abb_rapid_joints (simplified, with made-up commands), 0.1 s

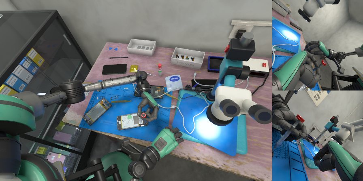R joints 24 21 -61 106 -42 -53 67, 495 46 49, 61 10 -79, 76 24 61, 0, tips 13 40 123, 22 48 125, 4 50 125, -12 51 122, -28 53 109. L joints 39 35 -39 61 128 -95 -19, 409 145 83, -81 -57 -15, -58 82 3, 0, tips 18 -38 106, 19 -54 107, 7 -45 63, -10 -43 56, -22 -41 51. Torso joints 245. Camera 362 -77 694, 13 52 -84, 88 -45 -15
T_ROB_R: MoveAbsJ [23.9,20.7,-61.3,106.0,-41.6,-53.3,66.8], v10, fine, tool0;
T_ROB_R: g_MoveTo 0.0;
T_ROB_R: Set_thumb [13.1,39.7,123.1];
T_ROB_R: Set_index [21.5,48.2,124.9];
T_ROB_R: Set_middle [4.2,49.6,125.0];
T_ROB_R: Set_ring [-12.3,51.0,121.8];
T_ROB_R: Set_little [-27.8,52.8,109.2];
T_ROB_L: MoveAbsJ [38.7,35.2,-38.8,60.8,127.7,-95.4,-19.5], v10, fine, tool0;
T_ROB_L: g_MoveTo 0.0;
T_ROB_L: Set_thumb [18.2,-37.7,105.7];
T_ROB_L: Set_index [19.0,-54.2,107.2];
T_ROB_L: Set_middle [6.8,-45.3,62.8];
T_ROB_L: Set_ring [-10.4,-43.0,56.3];
T_ROB_L: Set_little [-21.8,-41.3,51.1];
Set_torso [244.9];

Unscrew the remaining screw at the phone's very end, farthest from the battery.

T_ROB_R: g_MoveTo 0.2;
T_ROB_R: Set_thumb [14.7,42.4,122.7];
T_ROB_R: Set_index [22.0,51.3,124.9];
T_ROB_R: Set_middle [4.3,49.6,124.6];
T_ROB_R: Set_ring [-12.3,50.9,121.8];
T_ROB_R: Set_little [-27.7,53.4,109.2];
T_ROB_L: MoveAbsJ [38.7,35.0,-38.8,60.4,127.6,-95.5,-19.7], v20, fine, tool0;
T_ROB_L: Set_thumb [20.1,-52.6,97.1];
T_ROB_L: Set_index [22.1,-39.4,96.5];
T_ROB_L: Set_middle [6.8,-44.9,63.2];
T_ROB_L: Set_ring [-10.6,-42.6,56.3];
T_ROB_L: Set_little [-21.2,-41.0,51.7];
